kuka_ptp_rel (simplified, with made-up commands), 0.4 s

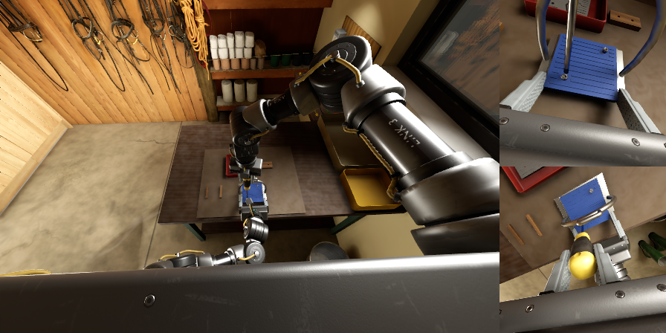R joints 96 -7 -128 90 -52 6 18, 475 -7 214, 0 -1 -100, -20 -98 1, 32. L joints 12 -6 -79 63 61 -39 -153, 458 -33 34, 82 0 -57, 0 -100 0, 101. Torso joints 933. Base. Head -2 55. Camera 122 -3 818, 57 -2 -82, -4 -100 0

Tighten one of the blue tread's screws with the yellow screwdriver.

R: PTP_REL {A1 -0.06, A2 0.20, A3 0.19, A4 0.05, A5 0.20, A6 -0.19, A7 -50.20}
R: GRIP(0.5)
L: PTP_REL {A1 0.00, A2 0.07, A3 -0.05, A4 0.22, A5 0.13, A6 -0.09, A7 -0.14}
L: GRIP(91.4)
